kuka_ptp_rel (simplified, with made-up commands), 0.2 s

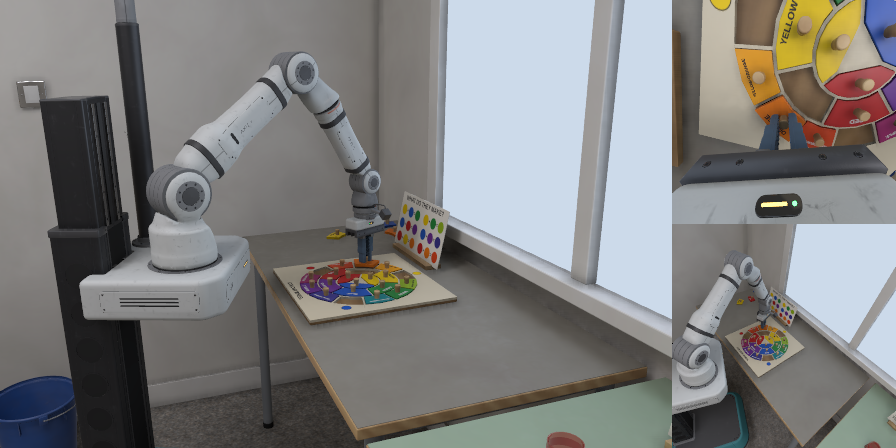R joints -42 47 102 0 32 -93, 463 362 41, 0 -1 -100, -70 -71 1, 13. Torso joints 483. Base. Camera 482 -1238 575, -6 96 -26, 100 6 -2

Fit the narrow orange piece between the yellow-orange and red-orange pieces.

PTP_REL {A1 -0.01, A2 0.44, A3 -0.06, A4 -0.01, A5 -0.39, A6 0.02}
GRIP(0.0)
